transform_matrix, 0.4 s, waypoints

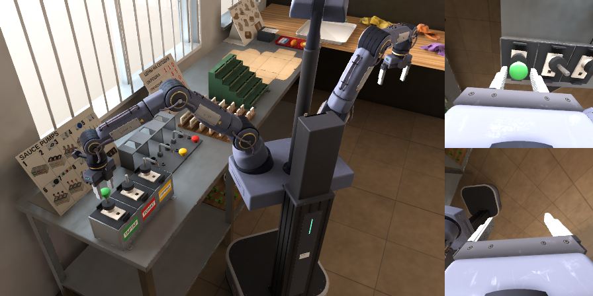R 181 -566 377, 0 0 -100, 0 -100 0, 110. L 0 748 231, 1 -1 -100, 70 -71 1, 50. Base. Camera -1102 655 1232, 75 -24 -62, -30 -95 0
right matrix: 1.000 0.000 -0.001 0.181 0.000 -1.000 0.000 -0.566 -0.001 0.000 -1.000 0.377; gripper: 0.110
left matrix: 0.711 0.703 0.006 0.000 0.704 -0.711 -0.005 0.748 0.001 0.008 -1.000 0.231; gripper: 0.050
base: 0.000 0.000 0.000

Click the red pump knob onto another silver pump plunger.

right matrix: 1.000 0.000 -0.001 0.181 0.000 -1.000 0.001 -0.566 -0.001 -0.001 -1.000 0.377
left matrix: 0.711 0.704 0.006 0.033 0.704 -0.711 -0.004 0.717 0.001 0.007 -1.000 0.285
